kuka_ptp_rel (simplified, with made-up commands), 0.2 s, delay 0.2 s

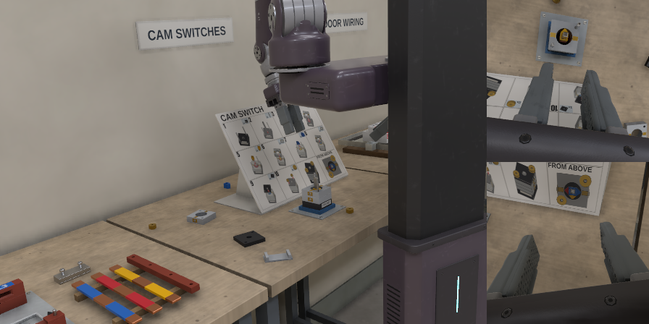R joints 57 54 39 122 112 53 -46, 273 -215 156, 57 49 -67, 65 -76 1, 66. L joints -17 17 49 101 19 34 16, 260 83 218, -38 -7 -92, -29 96 4, 32. Torso joints 925. Base. Camera -826 766 466, 87 -42 -25, -45 -89 -8

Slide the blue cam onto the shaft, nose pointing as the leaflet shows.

L: PTP_REL {A1 1.14, A2 0.23, A3 -3.60, A4 -3.31, A5 -4.68, A6 2.55, A7 1.99}
